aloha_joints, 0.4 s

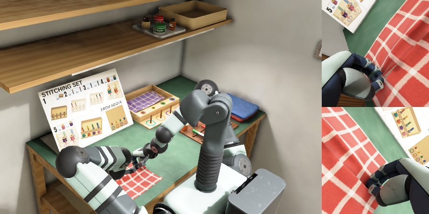R joints 139 16 45 130 51 15 15, 450 -108 10, 0 0 -100, 100 -2 0, 0, tips 15 43 97, 19 46 102, 5 41 99, -8 34 52. L joints 128 20 60 128 65 17 13, 451 86 10, 0 0 -100, -100 1 0, 0, tips 14 -39 99, 18 -48 102, 5 -45 100, -8 -34 53. Torso joints 564. Base. Camera -318 664 976, 56 -65 -51, -72 -69 7
[2.234, 0.351, 1.048, 2.226, 1.135, 0.295, 0.227, 0.00, 0.014, -0.039, 0.099, 0.018, -0.048, 0.102, 0.005, -0.045, 0.100, -0.008, -0.034, 0.053, 2.427, 0.279, 0.792, 2.273, 0.884, 0.267, 0.265, 0.00, 0.015, 0.043, 0.097, 0.019, 0.046, 0.102, 0.005, 0.041, 0.099, -0.008, 0.034, 0.052, 0.564, 0.000, 0.000, 0.000]

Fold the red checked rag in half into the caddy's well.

[2.234, 0.350, 1.048, 2.225, 1.135, 0.294, 0.225, 0.00, 0.014, -0.039, 0.100, 0.019, -0.043, 0.103, 0.005, -0.044, 0.102, -0.008, -0.034, 0.050, 2.426, 0.279, 0.792, 2.272, 0.883, 0.267, 0.263, 0.27, 0.013, 0.022, 0.105, 0.020, 0.058, 0.105, 0.006, 0.056, 0.105, -0.008, 0.034, 0.056, 0.564, 0.000, 0.000, 0.000]
